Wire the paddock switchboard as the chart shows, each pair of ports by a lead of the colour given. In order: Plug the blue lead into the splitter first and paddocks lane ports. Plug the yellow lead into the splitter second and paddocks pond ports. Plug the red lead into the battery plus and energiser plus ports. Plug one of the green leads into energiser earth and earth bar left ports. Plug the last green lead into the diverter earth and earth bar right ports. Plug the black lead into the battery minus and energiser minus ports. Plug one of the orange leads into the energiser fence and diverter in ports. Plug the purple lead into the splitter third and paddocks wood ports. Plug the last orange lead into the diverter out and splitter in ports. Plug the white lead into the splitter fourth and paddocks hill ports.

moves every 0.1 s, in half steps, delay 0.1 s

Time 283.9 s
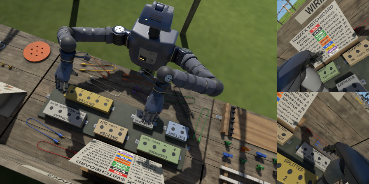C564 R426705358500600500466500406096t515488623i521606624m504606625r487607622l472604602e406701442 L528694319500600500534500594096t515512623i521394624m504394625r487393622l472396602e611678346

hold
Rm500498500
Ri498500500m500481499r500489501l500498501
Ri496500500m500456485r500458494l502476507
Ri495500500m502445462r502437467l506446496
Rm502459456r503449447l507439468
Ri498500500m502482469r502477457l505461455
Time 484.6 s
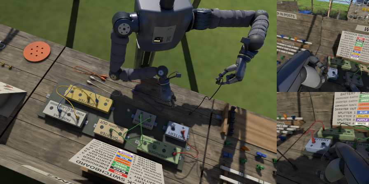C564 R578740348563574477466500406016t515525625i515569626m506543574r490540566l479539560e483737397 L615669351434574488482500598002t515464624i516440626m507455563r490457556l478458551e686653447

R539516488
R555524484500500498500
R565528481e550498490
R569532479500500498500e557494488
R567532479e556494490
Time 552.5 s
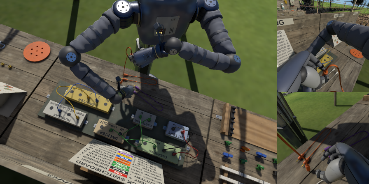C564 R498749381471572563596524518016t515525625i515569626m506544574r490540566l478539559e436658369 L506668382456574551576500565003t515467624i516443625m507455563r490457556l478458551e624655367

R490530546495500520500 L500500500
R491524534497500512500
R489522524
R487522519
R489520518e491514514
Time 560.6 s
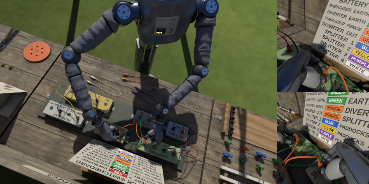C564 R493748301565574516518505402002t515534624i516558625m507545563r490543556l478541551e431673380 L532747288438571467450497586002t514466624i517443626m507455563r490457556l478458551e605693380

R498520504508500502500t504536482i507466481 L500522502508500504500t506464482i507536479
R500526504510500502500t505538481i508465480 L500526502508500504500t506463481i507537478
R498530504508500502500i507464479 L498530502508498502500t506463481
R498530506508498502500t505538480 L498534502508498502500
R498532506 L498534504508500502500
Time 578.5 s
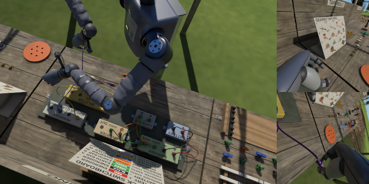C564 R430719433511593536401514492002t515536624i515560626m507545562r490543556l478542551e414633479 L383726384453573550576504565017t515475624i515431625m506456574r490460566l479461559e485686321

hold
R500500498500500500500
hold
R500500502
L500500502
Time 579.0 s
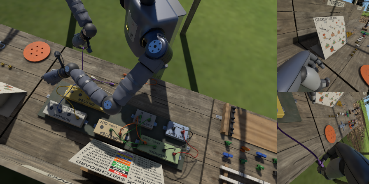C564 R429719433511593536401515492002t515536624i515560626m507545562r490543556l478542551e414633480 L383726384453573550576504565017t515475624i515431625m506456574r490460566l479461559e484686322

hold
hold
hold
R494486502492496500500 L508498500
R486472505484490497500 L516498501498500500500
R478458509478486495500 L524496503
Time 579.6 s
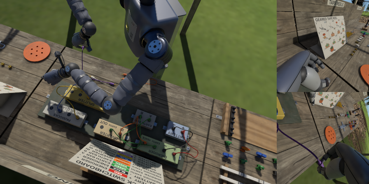C564 R428717433510594533402515489002t515536624i515560626m507545562r490543556l478542551e415632482 L384726383453573550576504565017t515475624i515431625m506456574r490460566l479461559e485686321

R476450511474484495500 L530496505498500502500
R476448509470484495500 L534496505498500502500
R476448507470484493500 L538500506498500500500
R476448507470484493500e548494604 L540500506498500500500e517502487
R476450505470484493500 L542502508e517502487
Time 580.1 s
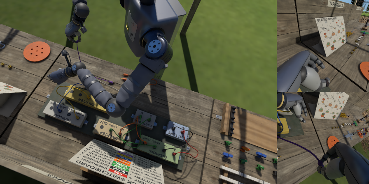C564 R422704434513599510406515471002t515536624i515560626m507545562r490543556l478542551e422627510 L393725385453574548576506565017t515475624i515431625m506456574r490460566l479461559e489688319

R476450505470484491500 L546502510
R478450505470484491500 L548504510
R478452503470486491500 L550506510
R478452501470486491500 L552508510500500498500
R480452499472486489500 L554510512e520508493
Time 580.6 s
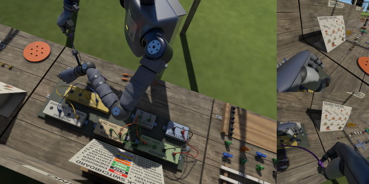C564 R416691434521597485412512454002t515536624i515560626m507545562r490543556l478542551e436630532 L406726387453574548576506565017t515475624i515431625m506456574r490460566l479461559e495690316

R480454499472486489500 L555512514
R480456497470486489500 L557514516502502498500
R482456497470486489500 L559516517502502496500
R482456495471486487500 L561518517502500496500e528514497
R484458493471486487500 L563522519502500496500e528516499
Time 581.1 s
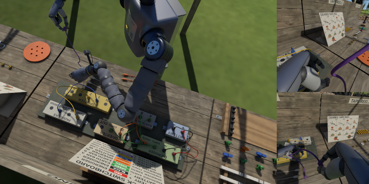C564 R411678433534587464420507440002t515536624i515560626m507545562r490543556l478542551e443635540 L422730391454574549576504565017t515475624i515431625m506456574r490460566l479461559e502694314

R486462491473492487500 L561528519e530520501
R488468492474498489500 L557534516504502498500e534522503
R492476494482500493500 L544536512504500498500e528518503
R496488496 L530534509502500498500
R498494498498500500500 L514520505
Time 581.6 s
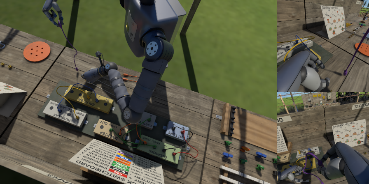C564 R408669431544574449424500436002t515536624i515560626m507545562r490543556l478542551e445637541 L436738396456574551576501565017t515475624i515431625m506456574r490460566l479461559e510699315

hold
hold
hold
L500500500
L498502502
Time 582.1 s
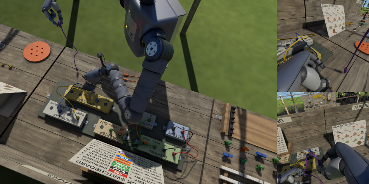C564 R408668430543574449424500435002t515536624i515560626m507545562r490543556l478542551e444637541 L437740396456574551576500565017t515475624i515431625m506456574r490460566l479461559e511700315

L486510509502500500500
L471518519504500500500
L457526528506500502500
L448532536508500504500e470520537
R500500500 L444536540510500504500e468520541
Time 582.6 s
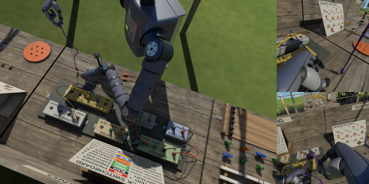C564 R408668430543574449424500435002t515536624i515560626m507545562r490543556l478542551e444637541 L430744401456572554576499565017t515475624i515431625m506456574r490460566l479461559e508703319

L446536538510500504500e472520543
L452536536510500506500e478520543
L459534534510500506500
L469528529
L477522521502500500500
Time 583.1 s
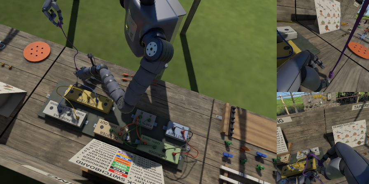C564 R408668430543574449424500435002t515536624i515560626m507545562r490543556l478542551e444637541 L416754411453565560577497564017t515475624i515431625m506456574r490460566l479461559e501708331

L483520517
L485520517
L489516514
L494510510
hold
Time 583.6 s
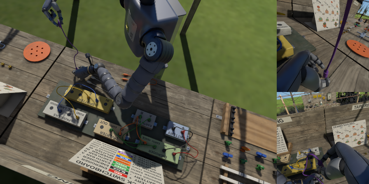C564 R408668430543574449424500435002t515536624i515560626m507545562r490543556l478542551e444637541 L412759416453564560577496564017t515475624i515431625m506456574r490460566l479461559e499711338

hold
L500500500
hold
Lt500497500i500504500
Lt500496500i500505500
Lt500496500i500505500
Lt500496500i500505500
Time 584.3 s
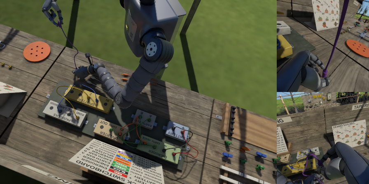C564 R408668430543574449424500435002t515536624i515560626m507545562r490543556l478542551e444637541 L412759416453564560577496564013t515473624i515434625m506456574r490460566l479461559e498711339

Lt500496500i501505500
Li501505500
Lt500496500i501505500
Lt500496500i500505500
Lt500497499i500504499
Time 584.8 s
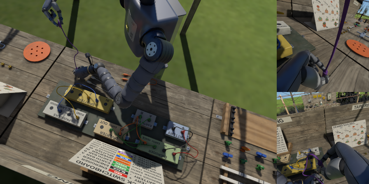C564 R408668430543574449424500435002t515536624i515560626m507545562r490543556l478542551e444637541 L412759416453564560577496564005t515468624i516440626m506456574r490460566l479461559e498711339

Lt501489496i502512495m500500498r500500498l500500498
Lt502481493i504520491m500500497r500500497
Lt502478492i504521491m500500497l501500497
L500498500t502478492m500500497r500500497
L500492500m500500497r500500497l501499498
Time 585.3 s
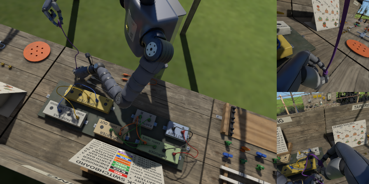C564 R408668430543574449424500435002t515536624i515560626m507545562r490543556l478542551e444637541 L412759416453564560577496564002t515467624i518443625m506456572r490460563l479461557e498711339

L500486498t504479492m500500497l500500498
L500478498m500500497r500500497l500500498e492490490
L500474500e490490490
L500482502m500500497r500499497l500499498e494494494
hold
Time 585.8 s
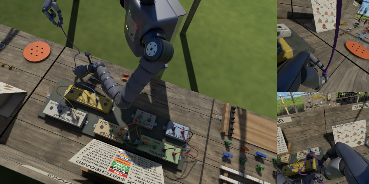C564 R408668430543574449424500435002t515536624i515560626m507545562r490543556l478542551e444637541 L412755416453564560577496564002t514466624i516443625m506456567r490460559l479461554e497710337

Lm500500497r500499498l500499498
hold
R502500498 L500496498
R505498488500504500500 L500484498m500499498r500499499l500499499
R509500474498510500500 L500466492500500496500
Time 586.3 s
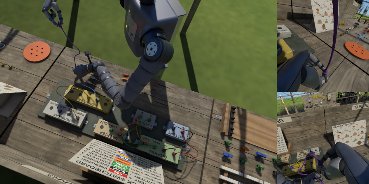C564 R408668430543574449423500436002t515536624i515560626m507545562r490543556l478542551e444637541 L412754416453564560577496564002t514466624i516443625m506456564r490459557l478459552e497709337

R512510462498514500500e488484490 L499438472501504488500e480460457
R516520457498516500500 L498416452501508478500t505479493r499498499e471432433
R516528451498518498500 L497414434501512470500e469412421
R516534447496518498500 L495420424499516466500
R518540445496518498500 L492428416499518468500
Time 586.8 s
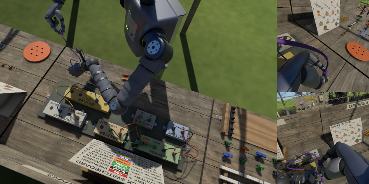C564 R412673419536573442415500447002t515536624i515560626m507545562r490543556l478542551e440633537 L412736405469571563579482559003t516466624i516443625m506455562r490457556l478458551e492697324

R520544445496518498500 L488434411499520468500
R521548441496520500500 L484442407497522472500
R519550437496520500500 L480446403497522476500
R519556433496522500500t501514495i502487496 L476456401497520480500e508428464
R519562431496522500500t501513496i502488497 L472462401497520486500e505444476
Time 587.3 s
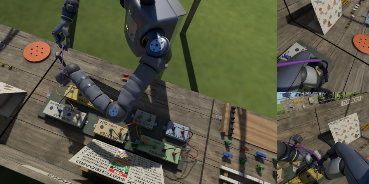C564 R417686402527570434408499462002t515536624i515560626m507545562r490543556l478542551e429638525 L409720380500577564581463545003t516466624i516442625m506455562r489457556l478458551e491672308

R521568429494522500500t501515495i502486495 L468474403496522494500
R521572427494524500500t502512496i502487496 L466484406498520502500
R523578429496522500500t502514495i503485495e476588401 L462496412500518508500
R521580431496522500500t502516494i503483494e486580401 L459508418499516516500
R521584435496520500500t502518493i503480493e500582406 L457522430501514524500
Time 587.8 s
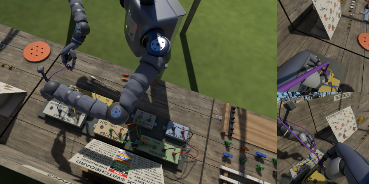C564 R422706383513568427402499481001t515537624i516561626m507545562r490543556l478542551e418659501 L400715355511578562588463531003t516466624i516442625m506455562r489457556l478458551e492664304

R519588441498518500500t502516494i502483494e512584414 L457536438505512528500t502479492
R516592449498518500500t502518493i503481493e521582425 L458552450509510532500
R514594455498516500500t502520492i504478492e534588443 L462568460509510534500
R512590464498510500500t502522491i504476491e544586462 L469580473509508530500
R507582478500508500500t503523491i505475490e541570476 L477584483507504522500
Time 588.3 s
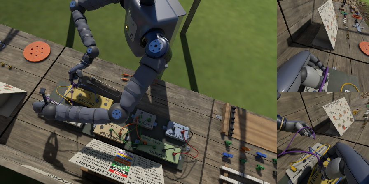C564 R426730367502566425400500497001t515537624i516561626m507545562r490543556l478542551e422682479 L388728340497575566597488519003t515466624i516442625m506455562r489457556l478458551e493676308

R504562490i504475490e534552491 L488574493503502514500
R502540496t503520492i504478491e528540503 L496554500
R500520500t502513495i503485495e518524505 L500528502
Rt502511497i501487496e506508504 L500510502500500502500
hold
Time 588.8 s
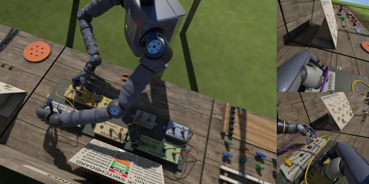C564 R427742365500566425400499500001t515536624i516561626m507545562r490543556l478542551e431696477 L386743339491572568598496517003t515466624i516442625m506455562r489457556l478458551e490687317

hold
hold
hold
L500498500
L500496500
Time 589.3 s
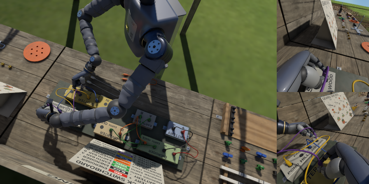C564 R427742365500566425400499500002t515536625i516561627m507545562r490543556l478542551e431696477 L385743339491572568598496517003t515466624i516442625m506455562r489457556l478458551e490688317

hold
hold
L500500500
hold
hold
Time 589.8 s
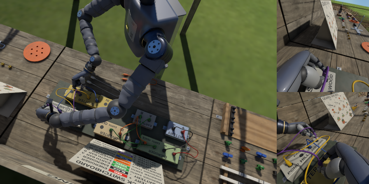C564 R427742365500566425400499500002t515536625i516561627m507545562r490543556l478542551e431696477 L385743339491572568598496517003t515466624i516442625m506455562r489457556l478458551e490687317

R502502500504500500500 L502504500498500502500
R502506500510500500500 L502508500496500502500
R502508500 L502512500496500502500
R500510500 L500512500
R500512500 L500512502
R500512502 L500510502
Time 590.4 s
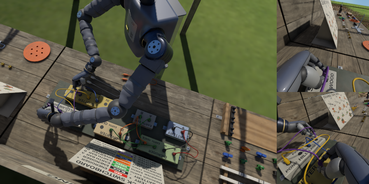C564 R427744365500569428400499500002t515536625i516561627m507545562r490543556l478542551e431696475 L386745339490574567598498517003t515466624i516442625m506455562r489457556l478458551e491688318

R500512502 L502512500
R502512500 L502512500
R502512498 L502514502
R502514500t501514495i502485495 L502516500
R500512500502500500500t501516494i502483494
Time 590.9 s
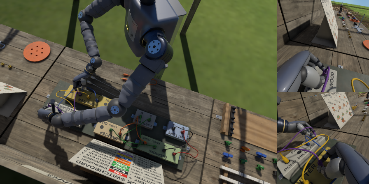C564 R427747365499569427400499500002t516536625i516561627m507545562r490543556l478542551e432697475 L386747339489574567598498517003t515466624i516442625m506455562r489457556l478458551e490690320

Rt501518493i502480493e496496496
Rt502520492i503478492
Rt502522491i504476491
R502506500t503527487i506471487m500500501 Lt504475489i505525488
R502510500500500496500t504536481i508462480 L502512500500500496500t506466483i507533481
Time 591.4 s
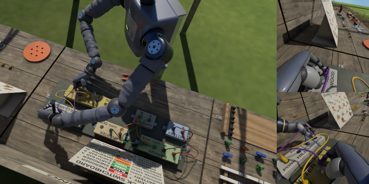C564 R427748365499569428400498500001t516537624i515561626m507545562r490543556l478542551e432697475 L386748339489574567598498518003t515466624i516442625m506455562r489457556l478458551e490690320

R504516500500500492500t504536480i508461478 L504520500500500492500t505465482i507534480
R504522500500500492500t504536480 L504526500500500490500i508535480
R504526500502500492500 L506530500500500490500
R504530500502498492500 L506532500500500492500
R506532498502498492500t503535481i507459477 L506532500500502492500
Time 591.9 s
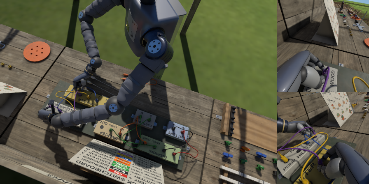C564 R427749366501568427400502500000t517539624i516561627m507545563r490543556l478542551e432697475 L386750339492573567598494518002t515465624i516442625m506455562r489457556l478458551e487690322

L506532502500502492500
R504522498504500496500 L506530502
R502514498504500502500 L506518500498500502500
R502504498504500508500 L506508500496500510500
R502504498504500506500 L504506500496500508500
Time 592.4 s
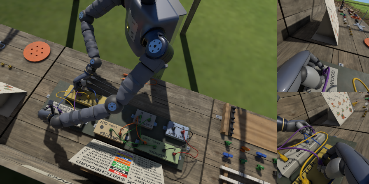C564 R427750366501568427400502500000t517539624i517561627m507545563r490543556l478542551e432698475 L386750339492573568598494518002t516465624i516443625m506455562r489457556l478458551e487690322

L504508500
hold
hold
Rt504532484i507462480r500500501 Lt502481493i504519492
Rt501515493i503479491m499500503r500500503l500499501 Lt501500500i500501500
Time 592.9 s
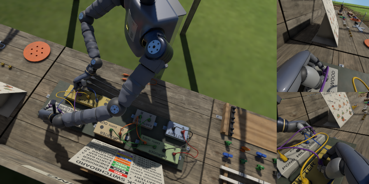C564 R427749365499569428400499500000t516539624i516561627m507545563r490543556l478542551e433698475 L386750339489574566598498518002t515465624i516442625m506455562r489457556l478458551e490691321

Rt499494500i500499498m499497507r500498507l500499504 Lt500502500i499499500
Rt499487501i499507499m500499506r500497508l501498505 L502506502500502500500t498503500i496498499
Rt498486501i498509499r500498506 Lt499503500i499498499
Rt499489501i498508500m500500502r500499503l500500502 Lt499507500i499493499m500500502r500501502l500501501
Rt500497500i500503500m500500502r500500502l500500502 Li499491500m500503504r501504504l501503503
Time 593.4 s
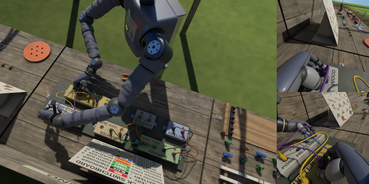C564 R427750365500569428400499500015t515526624i515568625m507544570r490540564l479540556e433698475 L386751339490574567598498517007t515469624i516438625m506455562r489457556l478458551e490691321

Li499493500m500501505r500501505l500501504
Ri500498500m500500502l500500502 Li500498500m500502508r500501503l501501503
Rm500500502 Lm500500506r500499505l500499504
R500498502i500499500m500500502 L500486498t500501501m500500505l501501504
R500492504m500500502l501500501 L500460494500500502500l501501504
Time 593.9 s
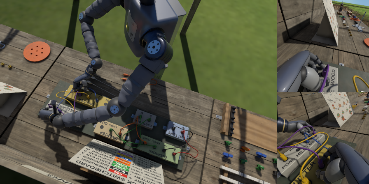C564 R427750365500569428400499500016t515525624i515569625m507543573r490540566l478540558e433698475 L386751339490574567598498517015t515474624i515431625m506457572r490459562l478460556e490691321

R500484506e490488506 L503432484496500508500m500500502r500500502
R500474508l501499501e488484507 L505412476487500513500m500499502e536460443
R500470510500500502500e490486510 L507410470479498519500r500501501e541454440
R500474510e492488512 L511420470475498523500r500501501
R498476508e492490510 L515434475473498523500
